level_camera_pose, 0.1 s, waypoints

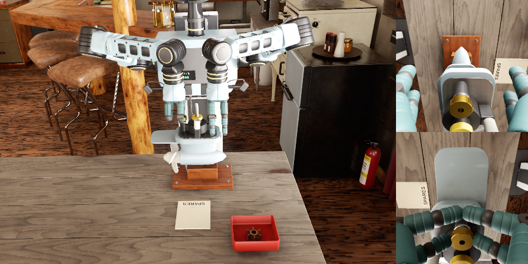R -87 493 982, 0 100 0, 2 0 100, 0, tips 19 -6 109, 19 8 108, -19 19 109, -19 -19 109. L 42 494 978, 0 100 0, -2 0 -100, 112, tips 18 66 131, 19 -65 131, -19 -66 131, -19 66 131. Base. Camera 714, -2 48 88, 100 4 0
R478623496500600500502500600000t500500500i500500500m500500500r500500500 L511623495500600500498500400112t500500500i500500500m500500500r500500500 B500500500

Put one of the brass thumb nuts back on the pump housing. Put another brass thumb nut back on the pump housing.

R478623496500600500502500600022t500481518i500518518m500515516r500485516 L511623495501600500499500400112
